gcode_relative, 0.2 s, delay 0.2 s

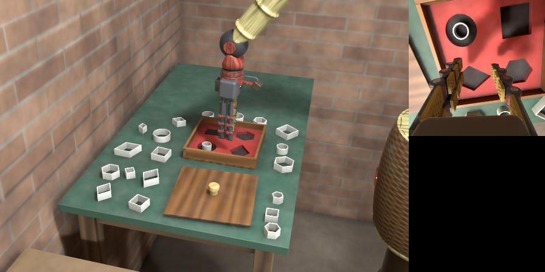R 654 -10 885, 0 -1 -100, 0 -100 1, 48. Base. Camera 269 1236 1601, 30 -81 -50, -93 -36 2

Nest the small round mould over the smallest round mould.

G91 G1 X-41.2 Y-17.7 Z-1.7 A0.0 B0.0 C0.0 S49.8
